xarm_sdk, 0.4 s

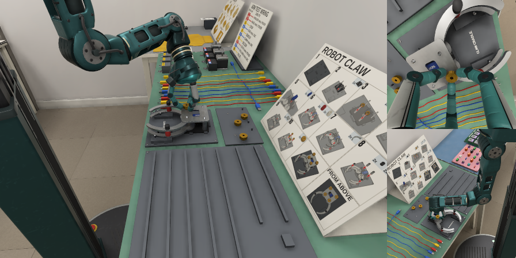R 354 -3 67, 0 0 -100, -5 100 0, 25, tips 0 -21 151, 17 10 151, -19 11 151. Base. Camera 17 -581 446, 43 69 -58, 84 -54 -2
arm.set_servo_cartesian([354.1, -3.4, 67.0, 179.8, -0.2, -177.3])
arm.set_gripper_position(145)
arm.move_thumb(0.0, -20.9, 151.1)
arm.move_index(17.2, 9.9, 151.0)
arm.move_middle(-19.1, 11.0, 150.7)
base.move(0.0, 0.0, 0.0)

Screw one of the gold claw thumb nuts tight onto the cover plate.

arm.set_servo_cartesian([352.8, -4.1, 67.4, 180.1, 0.2, -126.5])
arm.set_gripper_position(130)
arm.move_thumb(0.0, -20.0, 151.4)
arm.move_index(15.2, 8.9, 151.0)
arm.move_middle(-17.1, 10.0, 150.7)
